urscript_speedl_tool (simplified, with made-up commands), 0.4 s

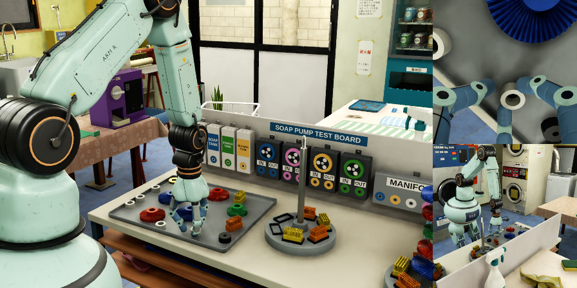R -77 586 1031, 0 100 0, 98 0 -17, 29, tips 0 -20 147, 20 11 147, -20 11 147. Base. Camera 1359, -1 33 95, 100 2 0

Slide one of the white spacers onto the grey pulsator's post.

speedl(in_tool([0.000, 0.001, -0.060, 0.00, 0.00, -0.01]), a=5)
rq_move(235)
set_thumb([0.000, 0.001, -0.004])
set_index([-0.006, -0.005, -0.007])
set_middle([0.007, -0.004, -0.007])
set_base([0.000, 0.000, 0.000])
